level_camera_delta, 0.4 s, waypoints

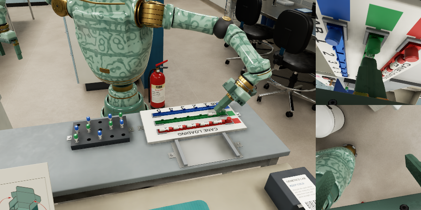R -734 492 1138, 0 100 0, -92 0 40, 110. L 236 562 775, -64 75 -13, 20 1 -98, 0. Base. Camera 1457, 0 57 82, 100 0 0

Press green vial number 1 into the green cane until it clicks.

L498511500500500498501 B500500500
